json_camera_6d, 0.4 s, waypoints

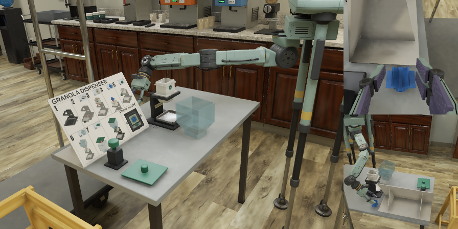R -206 -56 1592, -34 91 -25, -85 -18 49, 54. Base. Camera 686, -4 -91 -42
{"arm": {"position": [-0.206, -0.056, 1.592], "rotation": [-0.403, -0.376, -0.834, -0.851, -0.182, 0.493], "gripper": 0.054}, "base": [0.000, 0.000, 0.000]}

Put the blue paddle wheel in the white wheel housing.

{"arm": {"position": [-0.209, -0.040, 1.594], "rotation": [-0.401, -0.376, -0.835, -0.850, -0.188, 0.493], "gripper": 0.054}, "base": [0.000, 0.001, 0.000]}
